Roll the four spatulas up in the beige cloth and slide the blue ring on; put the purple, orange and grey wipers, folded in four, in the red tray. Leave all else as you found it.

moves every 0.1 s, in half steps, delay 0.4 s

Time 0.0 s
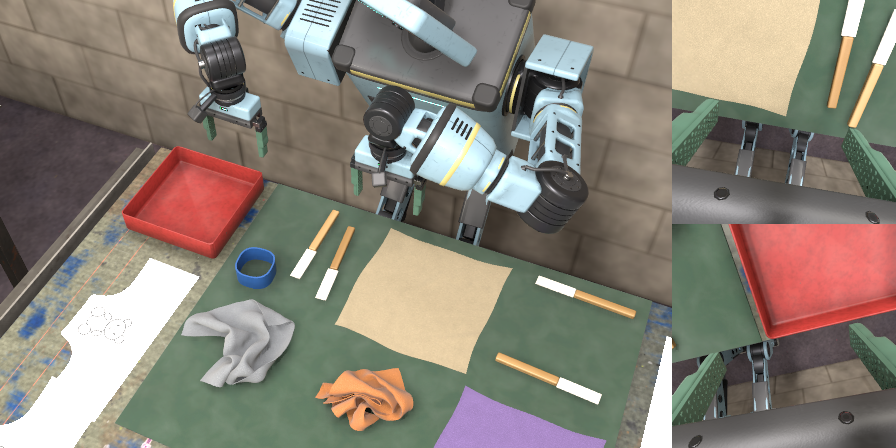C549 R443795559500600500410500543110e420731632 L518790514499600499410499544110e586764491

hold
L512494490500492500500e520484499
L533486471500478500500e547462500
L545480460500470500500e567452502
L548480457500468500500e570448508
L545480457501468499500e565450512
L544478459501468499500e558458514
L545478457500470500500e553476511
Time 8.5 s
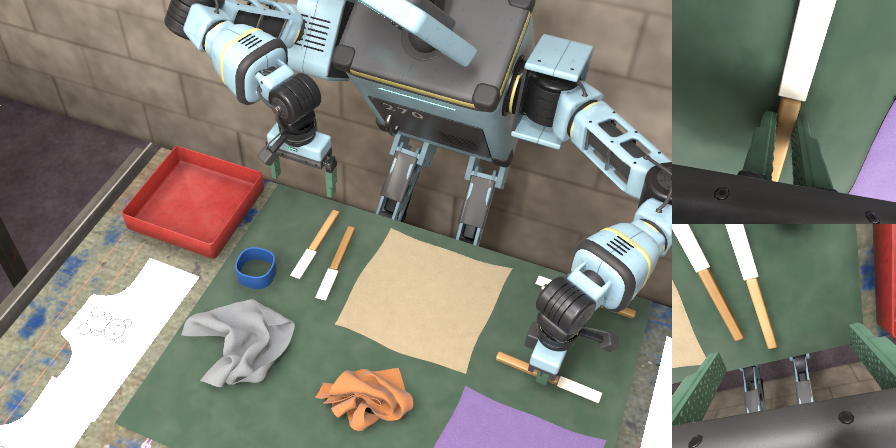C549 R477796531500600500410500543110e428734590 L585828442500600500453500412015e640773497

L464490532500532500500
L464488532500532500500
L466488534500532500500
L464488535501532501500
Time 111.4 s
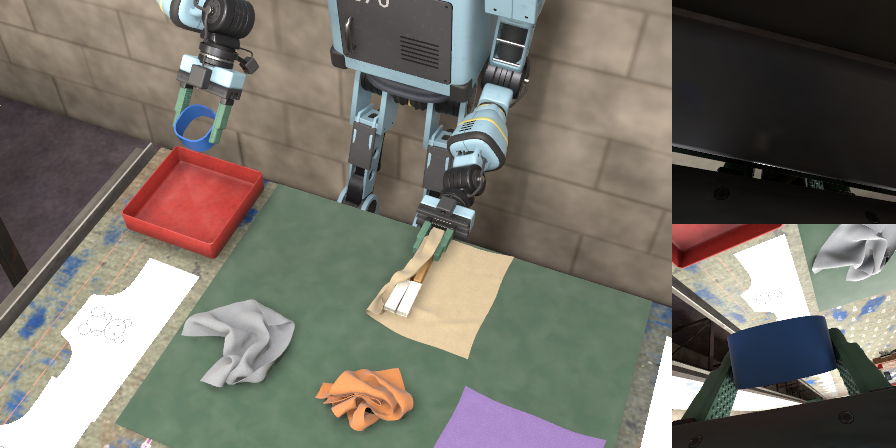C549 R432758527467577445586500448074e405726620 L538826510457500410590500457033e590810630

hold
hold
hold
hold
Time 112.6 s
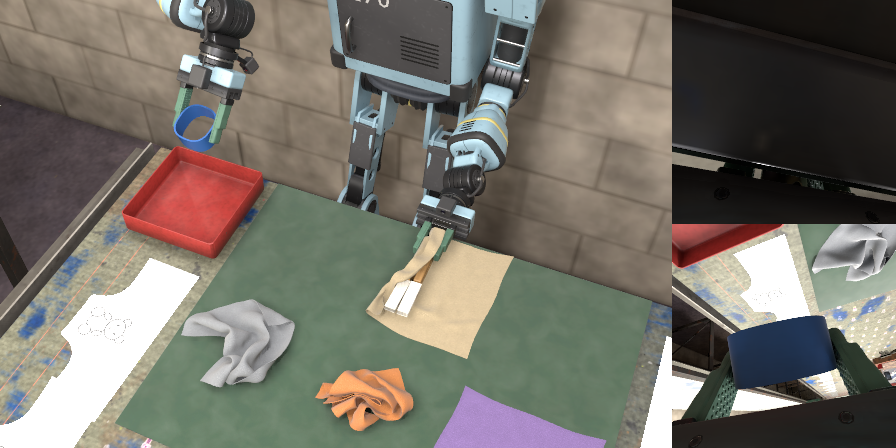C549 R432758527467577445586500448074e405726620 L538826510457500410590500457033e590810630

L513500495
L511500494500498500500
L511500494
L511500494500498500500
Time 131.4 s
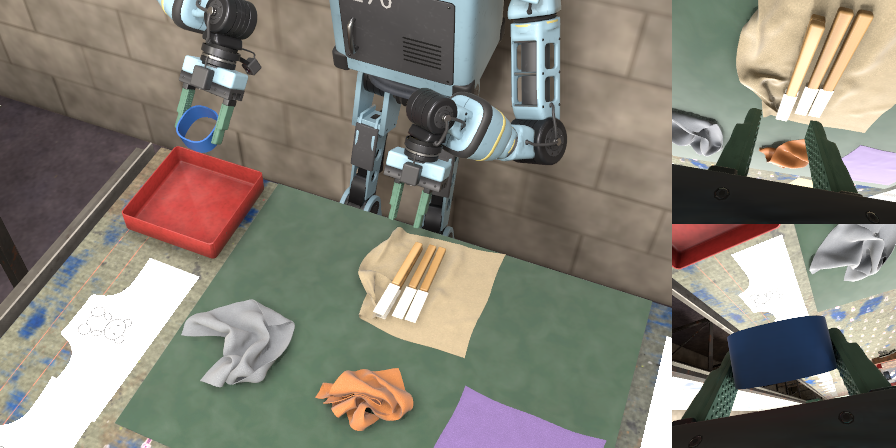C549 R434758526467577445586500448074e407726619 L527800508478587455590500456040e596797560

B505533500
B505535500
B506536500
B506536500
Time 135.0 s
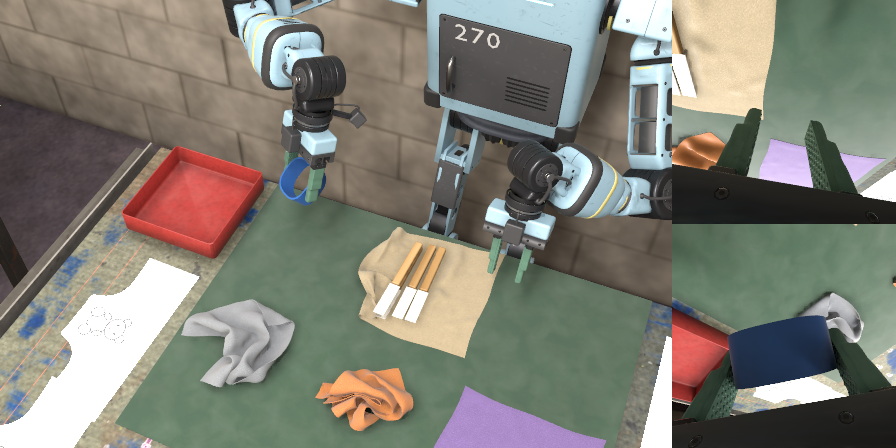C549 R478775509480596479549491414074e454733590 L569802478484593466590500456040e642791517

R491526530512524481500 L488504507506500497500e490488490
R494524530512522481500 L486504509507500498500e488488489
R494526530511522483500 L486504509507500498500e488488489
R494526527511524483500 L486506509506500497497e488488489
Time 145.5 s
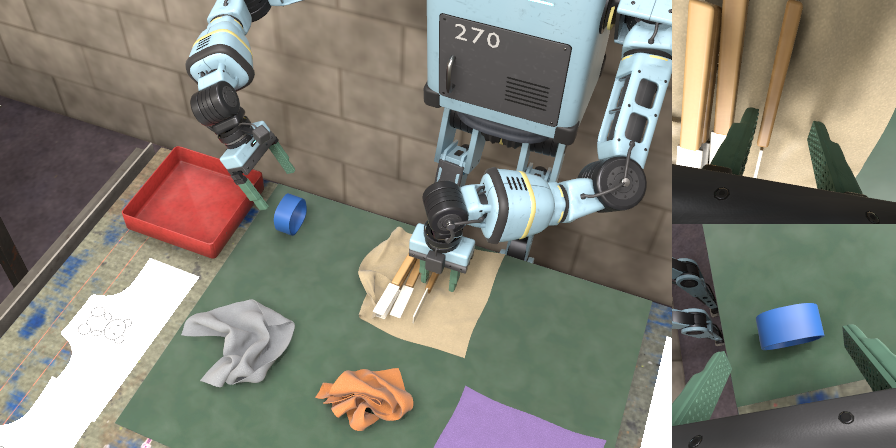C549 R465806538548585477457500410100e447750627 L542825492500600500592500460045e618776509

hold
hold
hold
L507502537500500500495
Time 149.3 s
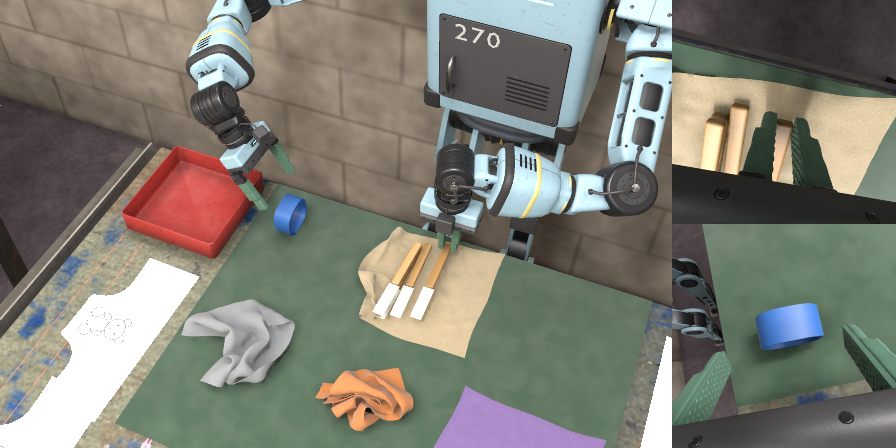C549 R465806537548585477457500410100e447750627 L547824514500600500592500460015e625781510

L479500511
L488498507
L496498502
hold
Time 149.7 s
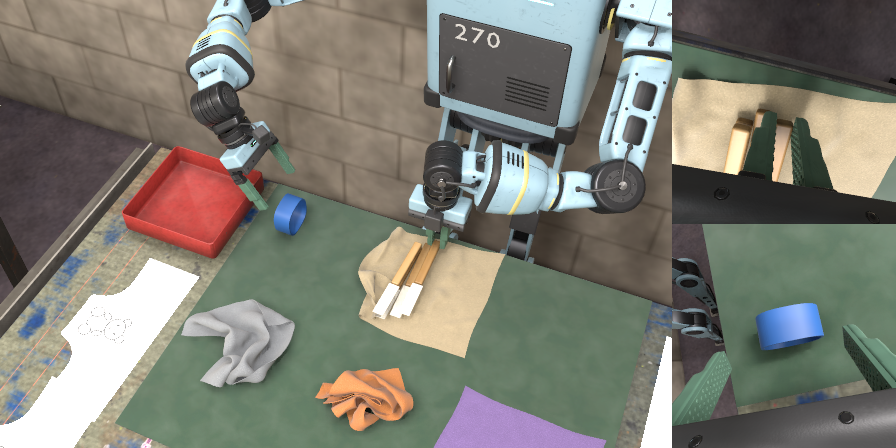C549 R465806537548585477457500410100e447750627 L542824516500600500592500460015e619781512

hold
L499506501
L497510503500502500500
hold
L499502501
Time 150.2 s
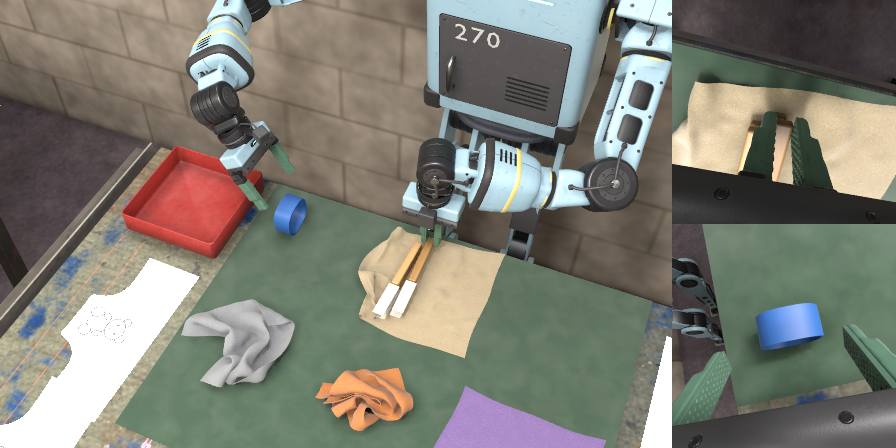C549 R465806537548585477457500410100e447750627 L540824517500600500592500460015e617780512

L500502500
hold
L500502500
hold
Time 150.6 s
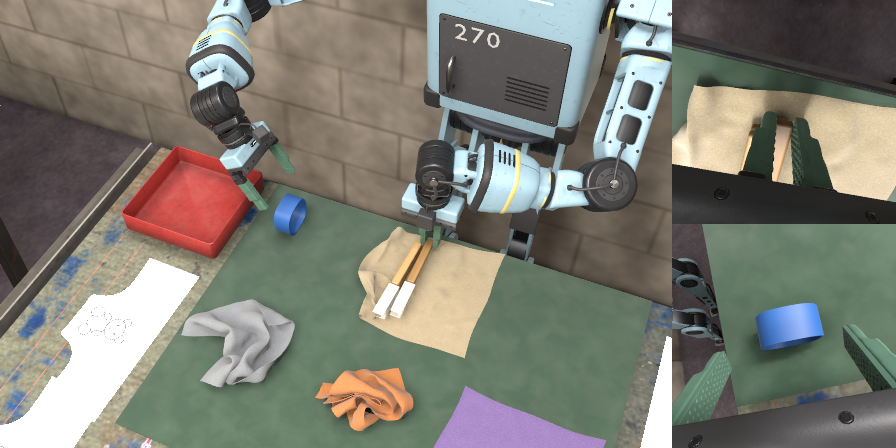C549 R465806537548585477457500410100e447750627 L539825518500600500591500460015e616781513

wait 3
L500502500500500500514
hold
hold
L500500500500500500495
hold
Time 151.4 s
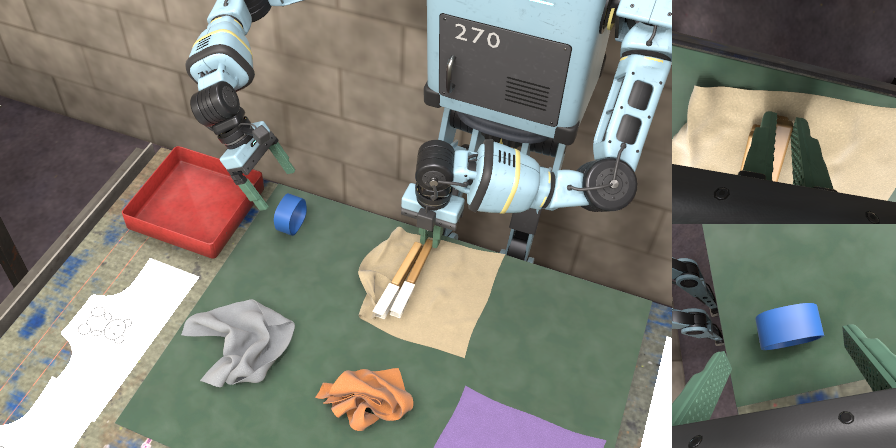C549 R465806537548585477457500410100e447750627 L539825518500600500591500460015e616781513

hold
L500500500500500500509
L499500501
L497498503500500500512
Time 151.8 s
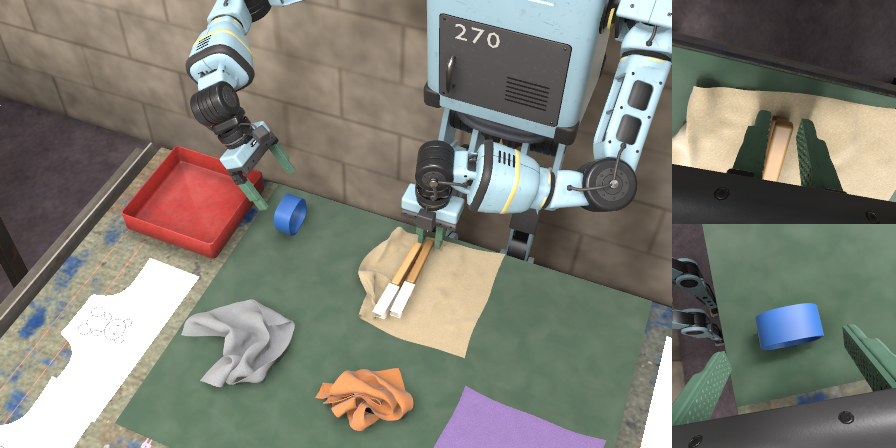C549 R465806537548585477457500410100e447750627 L539825518500600500591500460024e616781513

hold
L497500500500500500509
L496500502
hold
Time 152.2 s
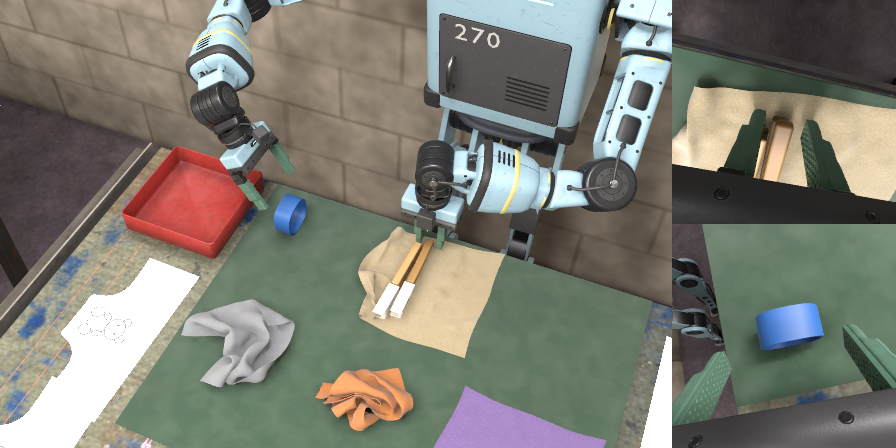C549 R465806537548585477457500410100e447750627 L539825518500600500591500460039e616781513

hold
hold
L499500499500502500504
L496500499500502500508
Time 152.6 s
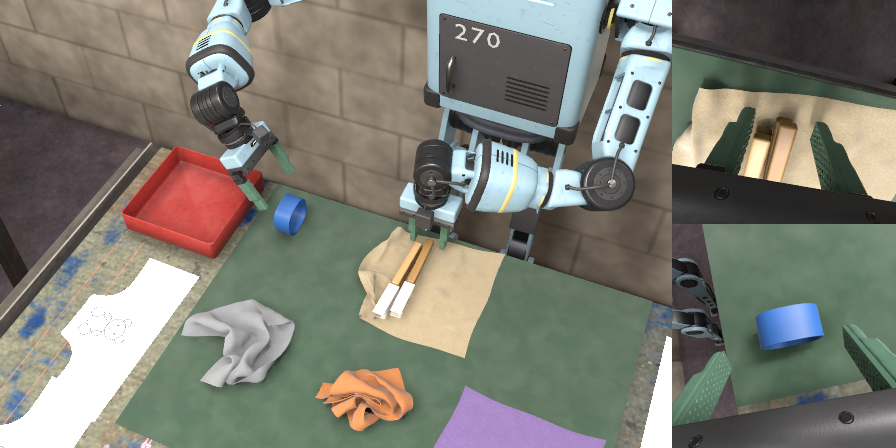C549 R465806537548585477457500410100e447750627 L538825518500600500591500459050e615781513

L494500500500502500500
L493502496500504500500
L485504475
L476506453
L473506444
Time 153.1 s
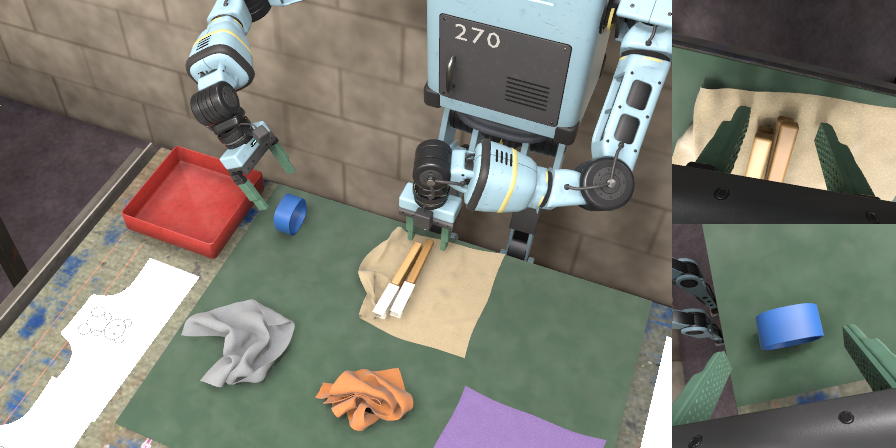C549 R465806537548585477457500410100e447750627 L538825518500600500591500459058e615780513

L473506444
L479506455
L485504467499500501497
L486504474
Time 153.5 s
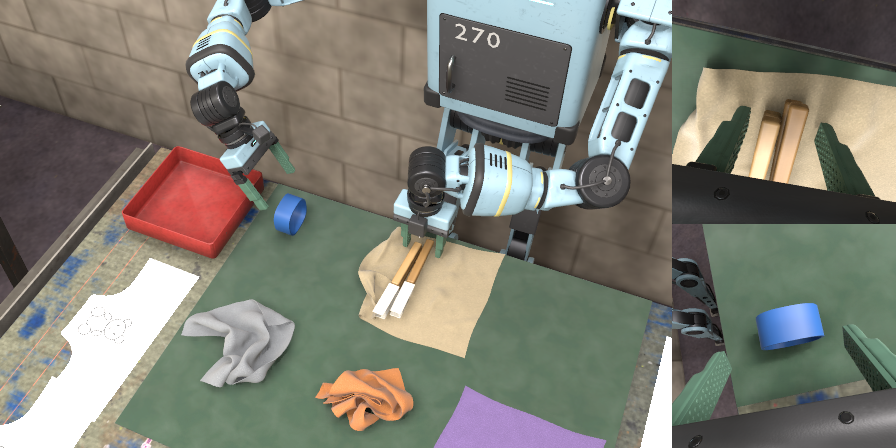C549 R465806537548585477457500410100e447750627 L535826513500600500590500457058e612778513

L486504474
L491502483
hold
L500500500
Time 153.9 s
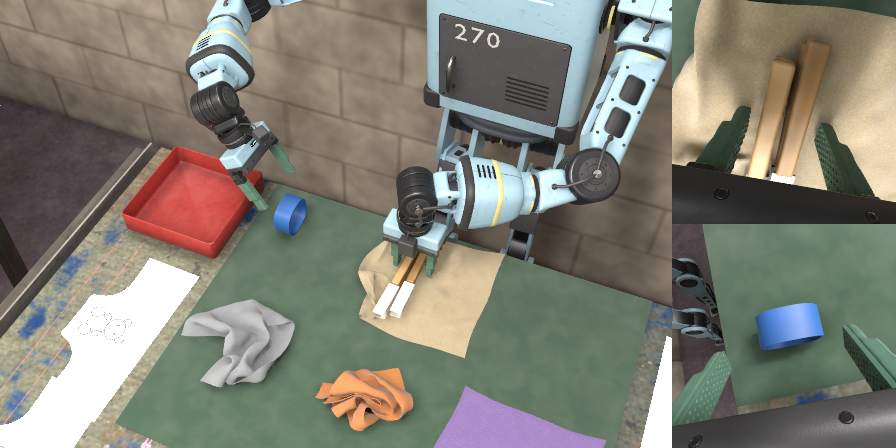C549 R465806537548585477457500410100e447750627 L530827503500600500590500457058e607774512

hold
hold
hold
L500500500500500500497
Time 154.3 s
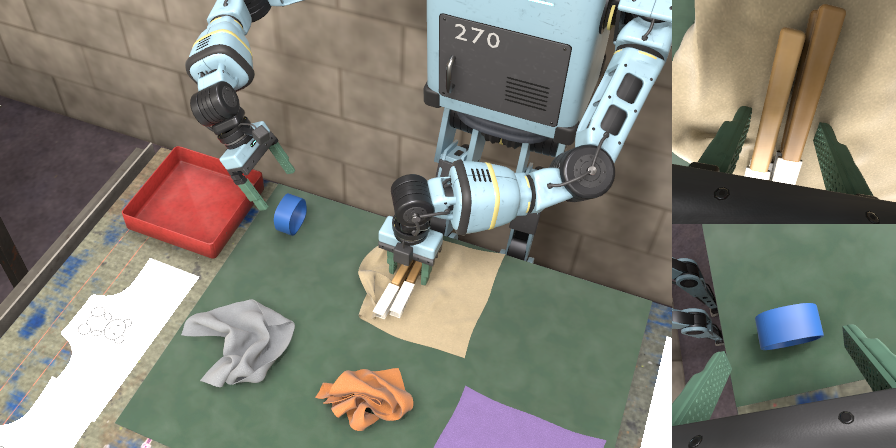C549 R465806537548585477457500410100e447750627 L528828499500600500590500457055e605773513

hold
L499500501500500500497
hold
L499502501500500500497
hold
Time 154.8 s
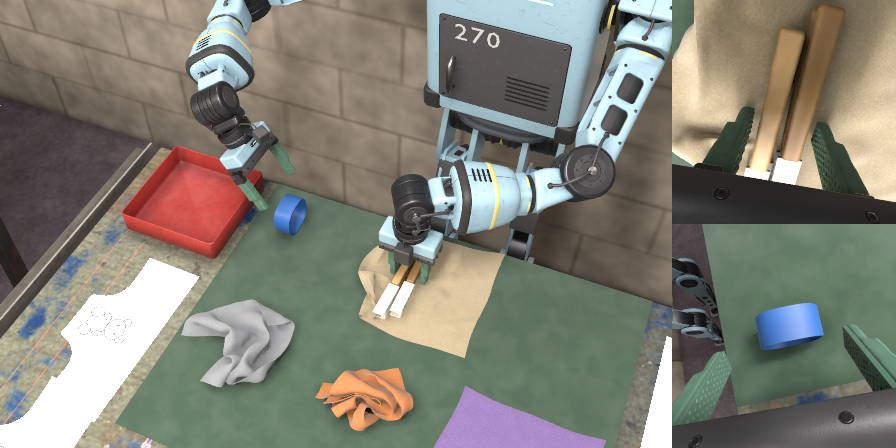C549 R465806537548585477457500410100e447750627 L528828499500600500590500457052e605773513

L500500500500500500497
hold
L500500500500500500497
L500500500
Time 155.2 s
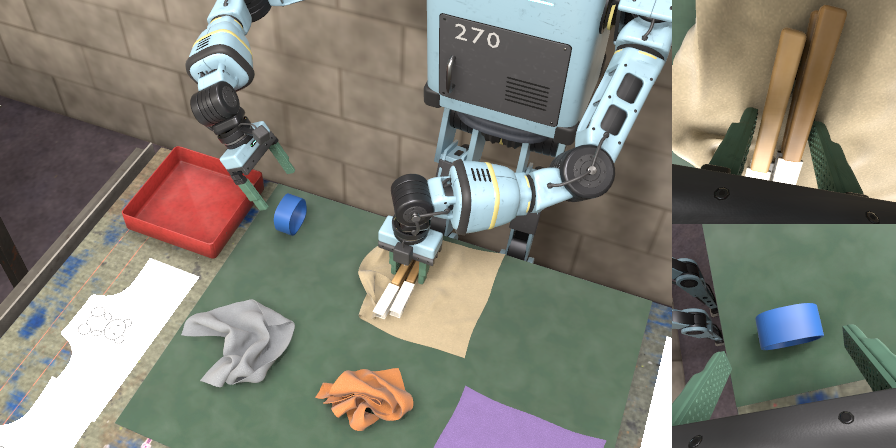C549 R465806537548585477457500410100e447750627 L528828499500600500590500457046e604773513

L500500500500500500497
hold
hold
L500500500500500500497
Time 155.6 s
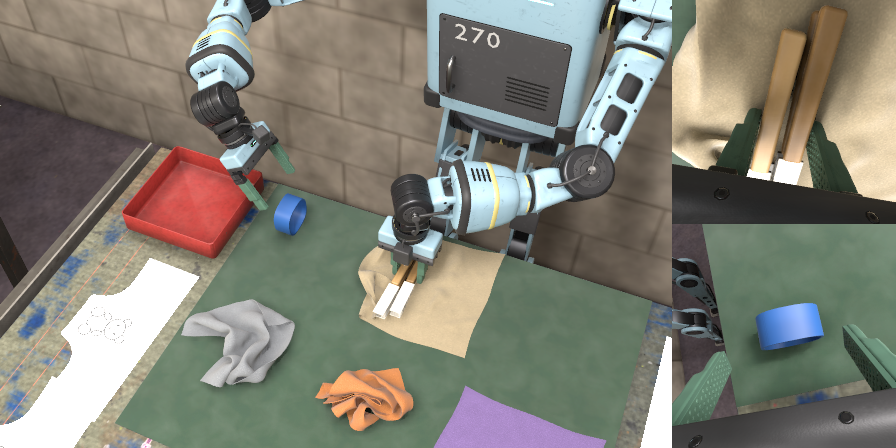C549 R465806537548585477457500410100e447750627 L528828499500600500590500457040e604773513

hold
L500500500500500500497
hold
L500500500500500500497
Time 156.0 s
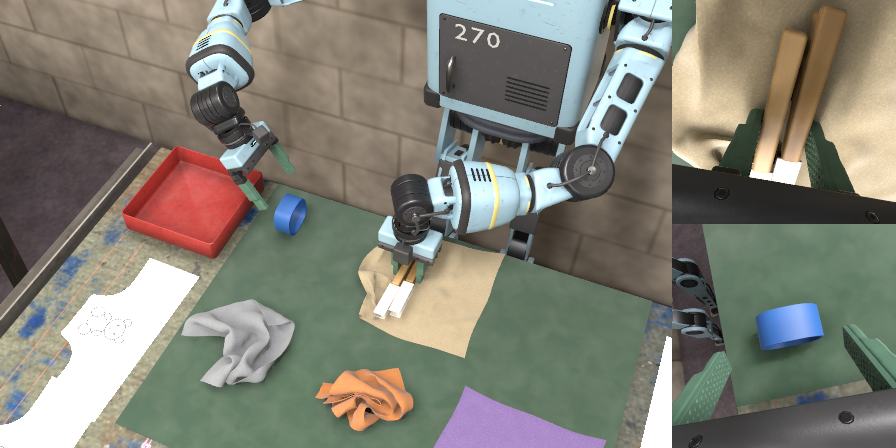C549 R465806537548585477457500410100e447750627 L528828499500600500590500457037e604773513

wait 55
L500496500500500500495
L500492500
L501488499
L501488499
L501488499
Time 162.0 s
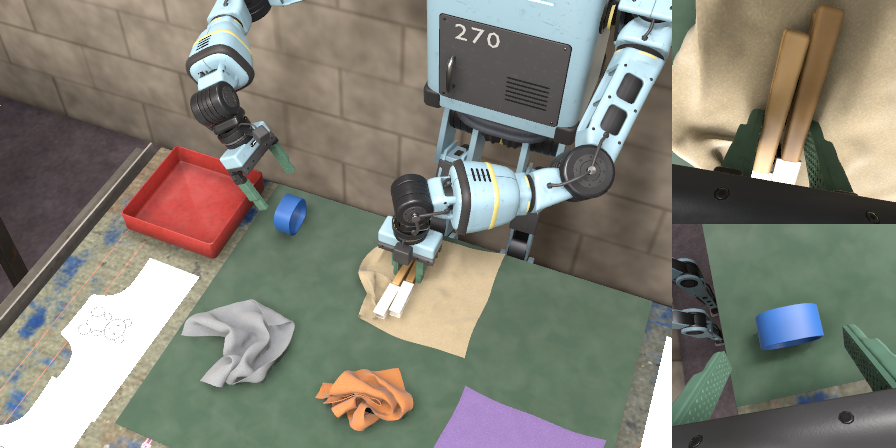C549 R465806537548585477457500410100e447750627 L528828499500600500590500457035e604773513

L503486500
L503486500
L501490499
L501494499
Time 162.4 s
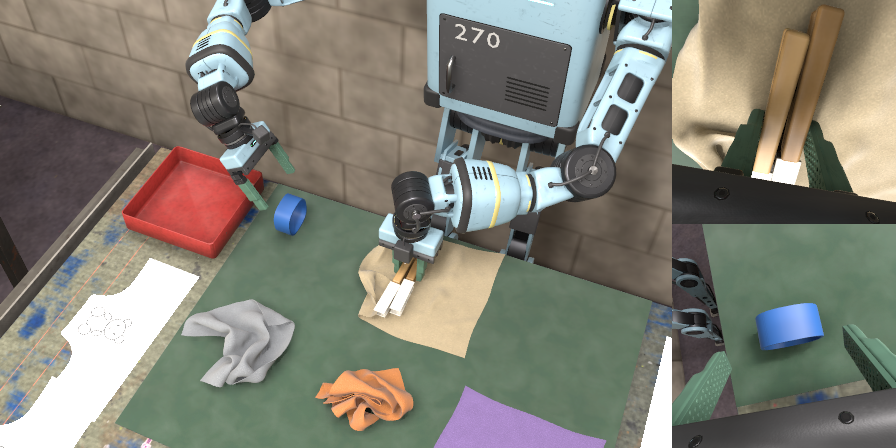C549 R465806537548585477457500410100e447750627 L528826499500600500590500457035e605772512

hold
hold
hold
hold
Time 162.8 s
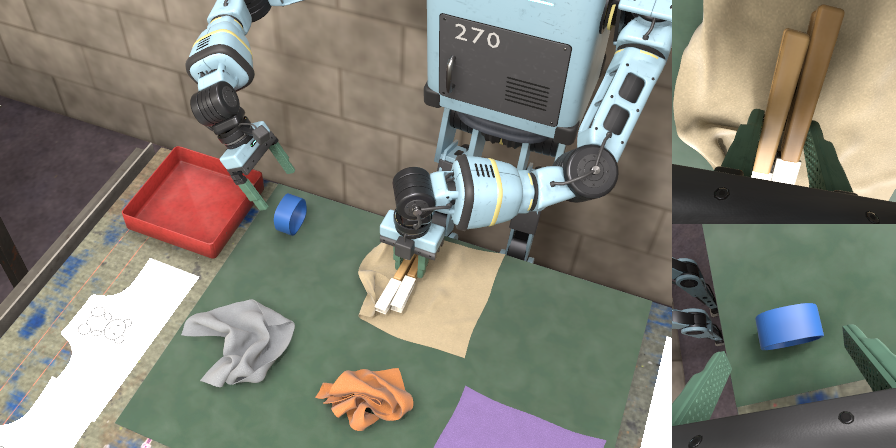C549 R465806537548585477457500410100e447750627 L529823499500600500590500457035e605771511

hold
hold
hold
hold
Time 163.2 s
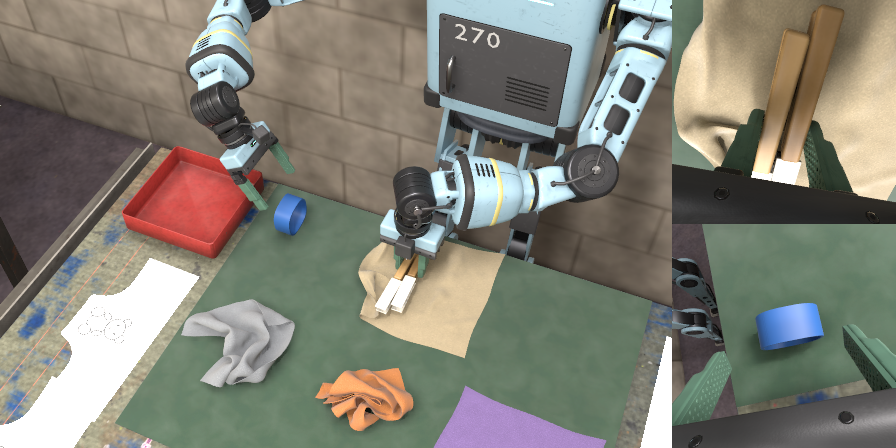C549 R465806537548585477457500410100e447750627 L529823499500600500590500457035e605771511

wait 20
L507496498500488500500
L515494495500478500500
L517492494500474500500
L517492494501474499500
L517494494501474499500
L517494494500474500500
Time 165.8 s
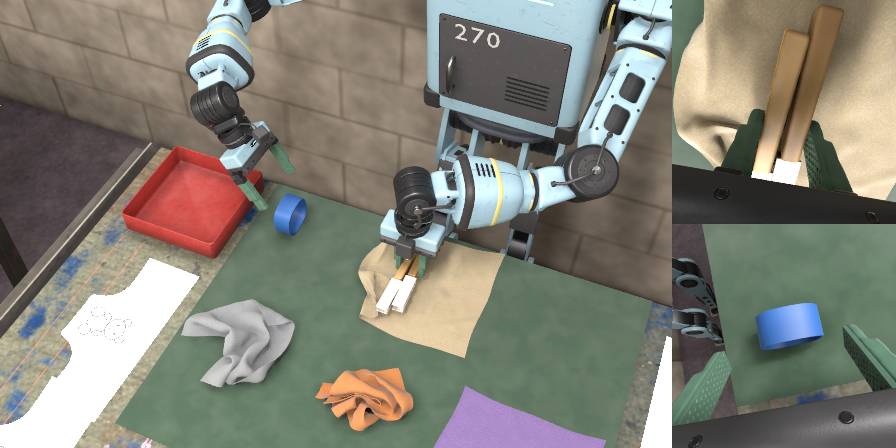C549 R465806537548585477457500410100e447750627 L529822499500600500592500460035e606771511

L517492497500474500500
L518492495500474500500
L517494494500474500500
L517494494500474500500
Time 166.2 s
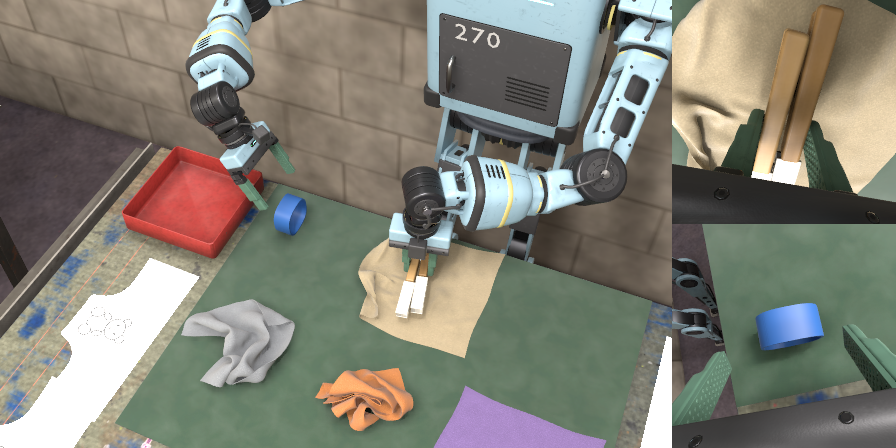C549 R465806537548585477457500410100e447750627 L533821497500600500598500479035e609773510

L515494495499474499500
L515494495499474499500
L515494495500476500500
L515498495500476500500
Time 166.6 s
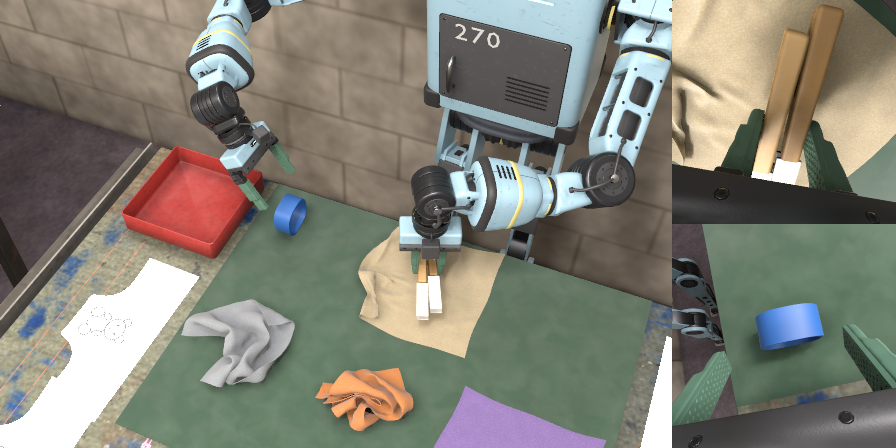C549 R465806537548585477457500410100e447750627 L537819496500600500600500500035e613774510

L514500497500476500500
L514500497500476500500
L514500497500474500500
L514500497500474500500
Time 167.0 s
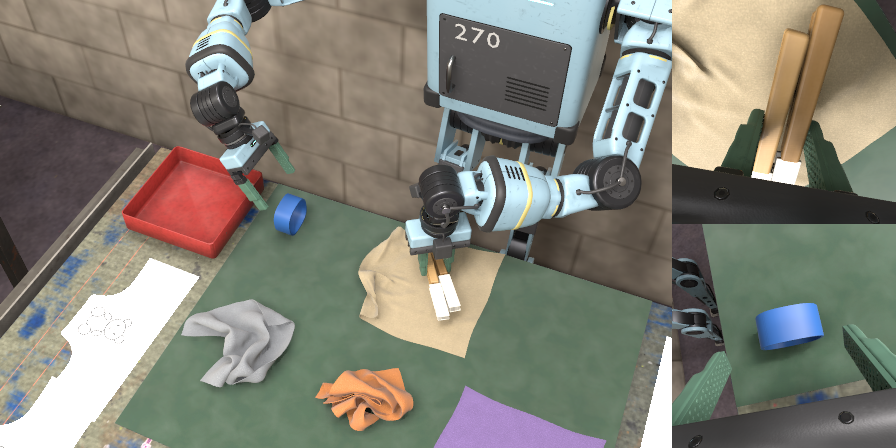C549 R465806537548585477457500410100e447750627 L540818495500600500598500519035e616776509

L514500497500476500500
L514500497500476500500e514500494
L515500495501476499500e515492487
L514498494501476499500e514496491
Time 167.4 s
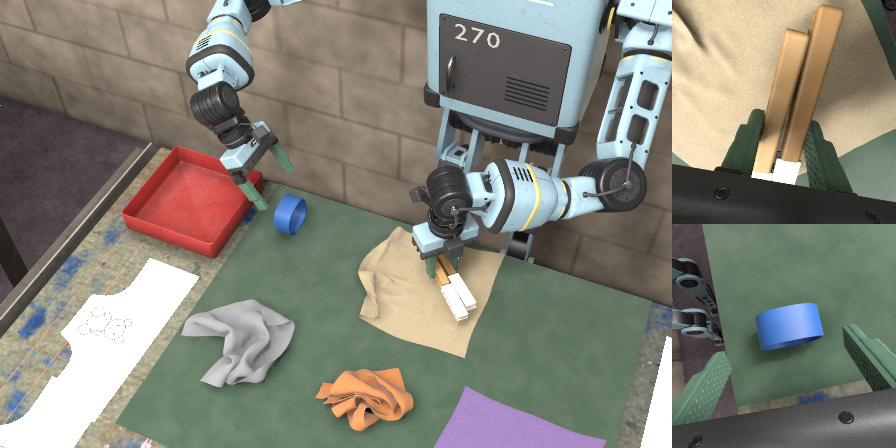C549 R465806537548585477457500410100e447750627 L544818494500600500593500538035e618778510

L514498497500476500500e513502498
L514500497500476500500e515498495
L514500497500476500500e517492491
L514500497500474500500e515496492
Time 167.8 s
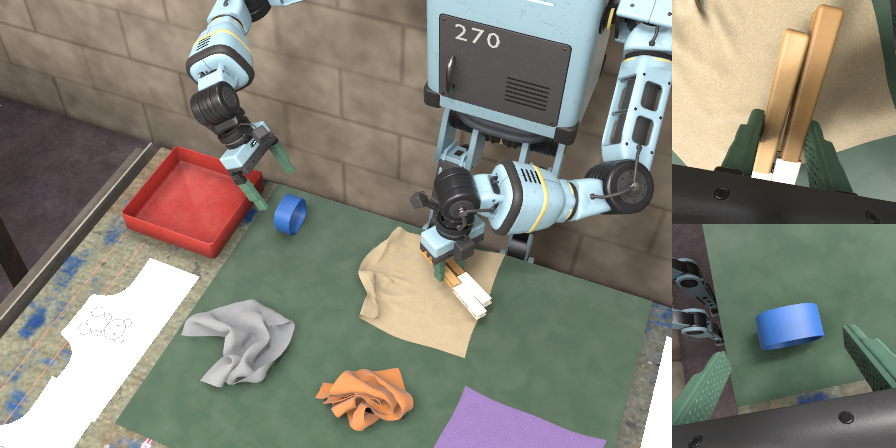C549 R465806537548585477457500410100e447750627 L547818493500600500584500555035e622778509

L514500497500474500500
L514500497500476500500
L514498497500476500500e514498497
L515500495500476500500e517490491
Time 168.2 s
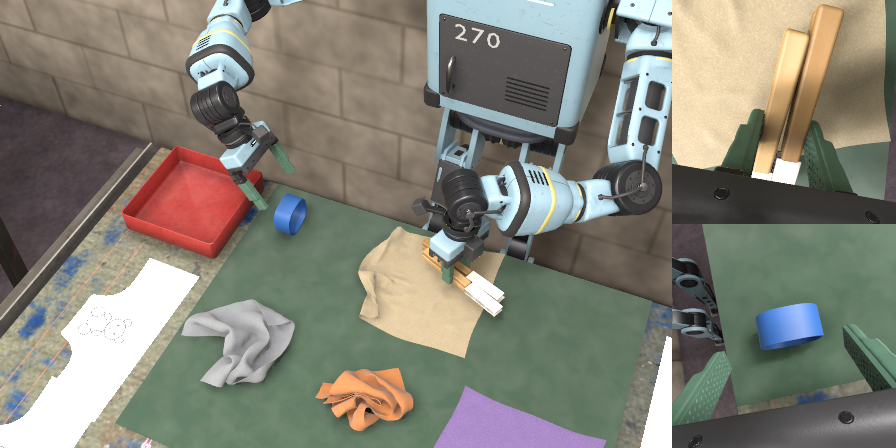C549 R465806537548585477457500410100e447750627 L550818492500600500573500568035e625778508

L515500495500476500500e515494492
L514500497500478500500
L507500498500486500500
hold
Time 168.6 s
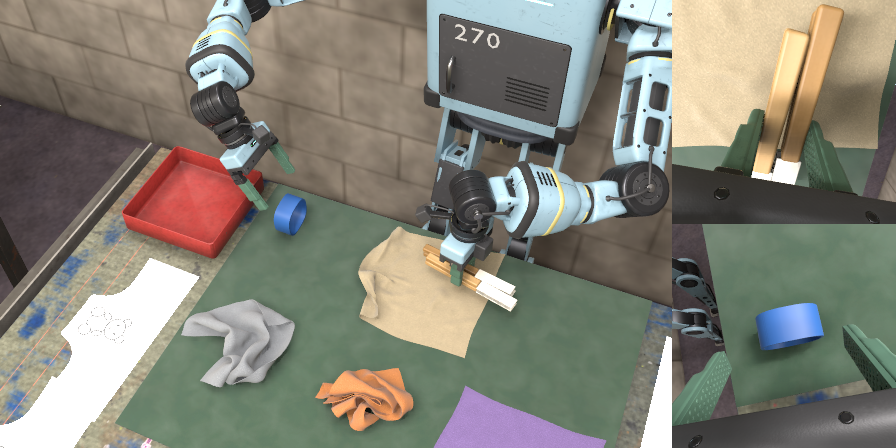C549 R465806537548585477457500410100e447750627 L553818492500600500557500582035e628778507

L500500500
hold
hold
hold
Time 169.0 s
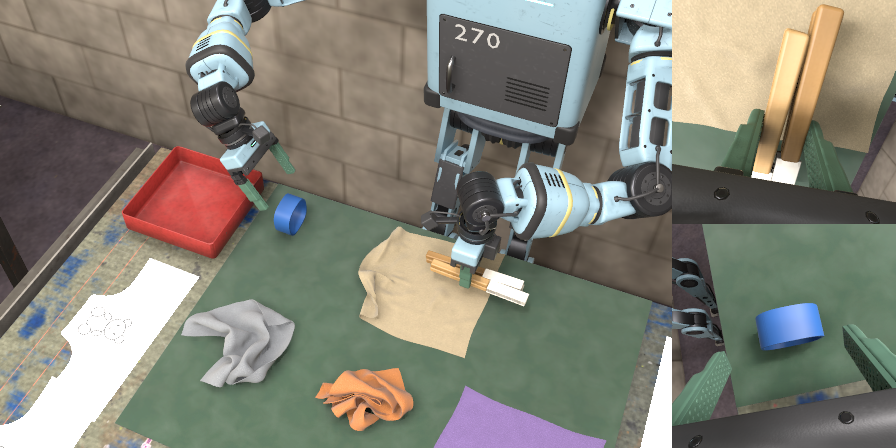C549 R465806537548585477457500410100e447750627 L556818491500600500543500590035e631778506

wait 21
R519492485501500501496
R539486470502500504500e501496473
R547482464502500504496e500494467
R547484464502500504500
R550498464504500507496
